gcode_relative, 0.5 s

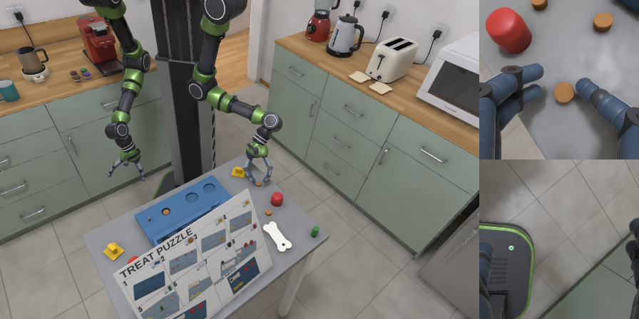R 277 -205 721, 32 -22 -92, 21 -93 29, 126, tips 0 -75 146, 12 74 147, -12 74 147. L 319 417 888, 67 22 -71, 7 -97 -24, 32, tips 0 25 145, 12 -23 146, -12 -24 147. Base. Camera 1149 434 1826, -70 -9 -71, -16 99 4

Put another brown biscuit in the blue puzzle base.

T2 G91 G1 X0.5 Y-2.2 Z-18.7 A0.0 B0.0 C0.0 S26.3
T2 M100 (thumb) 0.0 -4.0 -0.4
T2 M100 (index) 0.0 3.3 -0.1
T2 M100 (middle) 0.0 5.6 -0.3
